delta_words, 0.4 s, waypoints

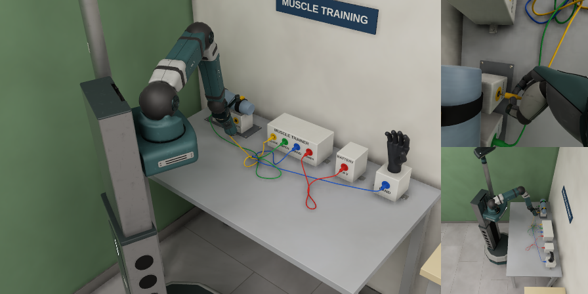R -24 1175 1899, -2 44 90, 31 86 -41, 1, tips 17 35 106, 18 56 108, 6 45 62. Base. Camera 1228, -3 56 83, 100 6 0

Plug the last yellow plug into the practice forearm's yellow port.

R right 6 up 1 away 6 tipaway 1 cw 1 close 1t501505498i501495497m500500501 B500500500
